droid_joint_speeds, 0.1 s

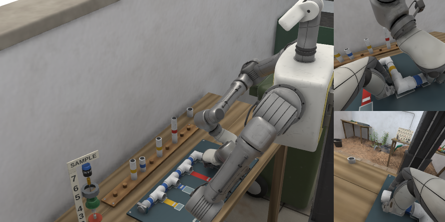R joints 41 41 -78 112 85 -99 -85, 340 -213 33, -5 -35 -93, -99 14 0, 19, tips 14 23 134, 16 69 136, 7 48 70, -11 45 62. L joints 26 26 -90 111 -16 -65 107, 377 -78 32, -5 -40 -91, -99 13 0, 3, tips 16 -37 134, 17 -65 135, 7 -47 80, -11 -43 72. Torso joints 923. Base. Camera -135 1336 1245, 40 -75 -52, -89 -45 -4

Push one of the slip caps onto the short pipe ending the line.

[0.00, -0.02, -0.01, -0.01, -0.01, 0.00, 0.02, 0.96, 0.000, 0.000, 0.000, 0.000, 0.000, 0.000, 0.000, 0.000, 0.000, 0.000, 0.000, 0.000, 0.00, 0.00, 0.00, 0.00, 0.00, 0.00, 0.00, 0.97, 0.000, 0.000, 0.000, 0.000, 0.000, 0.000, 0.000, 0.000, 0.000, 0.000, 0.000, 0.000, 0.000, 0.000, 0.000, 0.00]
